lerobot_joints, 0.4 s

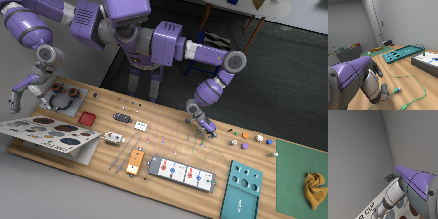R joints 4 133 32 135 -129 70 -13, 529 -230 388, 73 27 -63, 44 -89 12, 96, tips 15 -12 123, 21 106 124, 4 106 125, -13 107 122. L joints 46 98 -67 126 10 -77 155, 346 530 71, 37 20 -91, -11 -96 -26, 11, tips 18 -29 106, 18 -66 108, 6 -43 74, -10 -40 66. Torso joints 430. Base. Camera 615 303 961, -38 -6 -92, -27 96 5
{"right_j1.pos": 4.3, "right_j2.pos": 133.2, "right_j3.pos": 31.6, "right_j4.pos": 135.1, "right_j5.pos": -128.8, "right_j6.pos": 69.9, "right_j7.pos": -12.8, "right_grip.pos": 100, "right_thumb_x.pos": 14.9, "right_thumb_y.pos": -12.0, "right_thumb_z.pos": 123.1, "right_index_x.pos": 21.1, "right_index_y.pos": 105.6, "right_index_z.pos": 124.2, "right_middle_x.pos": 3.9, "right_middle_y.pos": 106.3, "right_middle_z.pos": 125.3, "right_ring_x.pos": -12.5, "right_ring_y.pos": 106.7, "right_ring_z.pos": 121.6, "left_j1.pos": 46.2, "left_j2.pos": 98.0, "left_j3.pos": -66.5, "left_j4.pos": 125.8, "left_j5.pos": 10.3, "left_j6.pos": -76.6, "left_j7.pos": 154.8, "left_grip.pos": 11, "left_thumb_x.pos": 17.6, "left_thumb_y.pos": -28.5, "left_thumb_z.pos": 106.5, "left_index_x.pos": 17.6, "left_index_y.pos": -65.6, "left_index_z.pos": 107.8, "left_middle_x.pos": 6.4, "left_middle_y.pos": -43.3, "left_middle_z.pos": 74.0, "left_ring_x.pos": -10.2, "left_ring_y.pos": -40.2, "left_ring_z.pos": 65.9, "t1.pos": 430.5, "forward.pos": 0.0, "left.pos": 0.0, "turn_left.pos": 0.0}

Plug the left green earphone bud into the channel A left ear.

{"right_j1.pos": 4.3, "right_j2.pos": 133.2, "right_j3.pos": 31.6, "right_j4.pos": 135.1, "right_j5.pos": -128.7, "right_j6.pos": 69.9, "right_j7.pos": -12.8, "right_grip.pos": 100, "right_thumb_x.pos": 14.9, "right_thumb_y.pos": -12.0, "right_thumb_z.pos": 123.1, "right_index_x.pos": 21.1, "right_index_y.pos": 105.6, "right_index_z.pos": 124.3, "right_middle_x.pos": 3.9, "right_middle_y.pos": 106.3, "right_middle_z.pos": 125.3, "right_ring_x.pos": -12.6, "right_ring_y.pos": 106.7, "right_ring_z.pos": 121.6, "left_j1.pos": 46.5, "left_j2.pos": 99.3, "left_j3.pos": -69.6, "left_j4.pos": 123.8, "left_j5.pos": 14.4, "left_j6.pos": -67.6, "left_j7.pos": 170.0, "left_grip.pos": 11, "left_thumb_x.pos": 17.6, "left_thumb_y.pos": -28.2, "left_thumb_z.pos": 106.8, "left_index_x.pos": 17.6, "left_index_y.pos": -65.6, "left_index_z.pos": 107.7, "left_middle_x.pos": 6.4, "left_middle_y.pos": -43.8, "left_middle_z.pos": 73.5, "left_ring_x.pos": -10.2, "left_ring_y.pos": -40.6, "left_ring_z.pos": 65.8, "t1.pos": 430.5, "forward.pos": 0.0, "left.pos": 0.0, "turn_left.pos": 0.0}
